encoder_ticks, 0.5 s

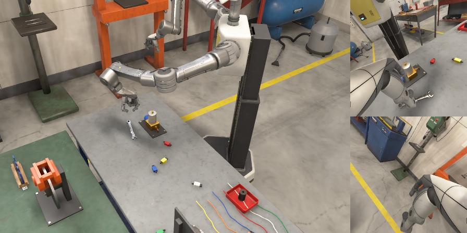R joints 102 61 -117 137 51 -79 137, 561 -207 219, 0 0 -100, 85 -53 0, 32, tips 14 18 123, 17 84 124, 7 47 80, -10 43 71. L joints 69 59 -72 79 111 -106 -110, 595 399 156, -4 27 -96, 87 49 10, 12, tips 16 -31 122, 18 -70 123, 7 -47 80, -11 -44 71. Torso joints 784. Base. Camera 240 1811 1299, 6 -77 -63, -100 -9 3
3210,2746,721,3609,2633,1150,3612,32,14,18,123,17,84,124,7,47,80,-10,43,71,2838,2714,1227,2942,3315,838,799,12,16,-31,122,18,-70,123,7,-47,80,-11,-44,71,784,0,0,2048

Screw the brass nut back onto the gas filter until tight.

3209,2745,720,3609,2631,1149,3612,32,14,18,123,16,84,124,7,47,80,-10,43,71,2803,2646,1167,2859,3279,911,740,12,16,-30,122,17,-71,124,7,-47,80,-11,-44,71,785,0,0,2048
